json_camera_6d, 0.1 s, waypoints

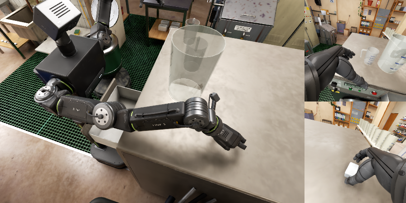R 268 121 541, 40 28 87, 71 50 -49, 59, tips 13 2 105, 20 74 105, 5 74 105, -8 34 55, -18 32 50. L -2 -434 697, 15 98 13, -98 16 -9, 81, tips 13 10 103, 18 -89 104, 3 -89 105, -11 -90 102, -24 -88 86. Camera 1927, -1 -56 -83
{"right": {"position": [0.268, 0.121, 0.541], "rotation": [0.576, -0.818, 0.002, 0.712, 0.500, -0.492], "gripper": 0.059, "thumb": [0.013, 0.002, 0.105], "index": [0.020, 0.074, 0.105], "middle": [0.005, 0.074, 0.105], "ring": [-0.008, 0.034, 0.055], "little": [-0.018, 0.032, 0.050]}, "left": {"position": [-0.002, -0.434, 0.697], "rotation": [0.113, 0.119, -0.986, -0.983, 0.161, -0.094], "gripper": 0.081, "thumb": [0.013, 0.010, 0.103], "index": [0.018, -0.089, 0.104], "middle": [0.003, -0.089, 0.105], "ring": [-0.011, -0.090, 0.102], "little": [-0.024, -0.088, 0.086]}}

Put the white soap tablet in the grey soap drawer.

{"right": {"position": [0.268, 0.129, 0.551], "rotation": [0.564, -0.826, 0.001, 0.717, 0.489, -0.496], "gripper": 0.058, "thumb": [0.013, 0.001, 0.105], "index": [0.020, 0.073, 0.105], "middle": [0.005, 0.074, 0.105], "ring": [-0.009, 0.034, 0.056], "little": [-0.017, 0.032, 0.050]}, "left": {"position": [-0.002, -0.434, 0.697], "rotation": [0.112, 0.119, -0.987, -0.982, 0.162, -0.092], "gripper": 0.081, "thumb": [0.013, 0.010, 0.103], "index": [0.018, -0.089, 0.104], "middle": [0.003, -0.089, 0.105], "ring": [-0.011, -0.090, 0.102], "little": [-0.024, -0.088, 0.086]}}
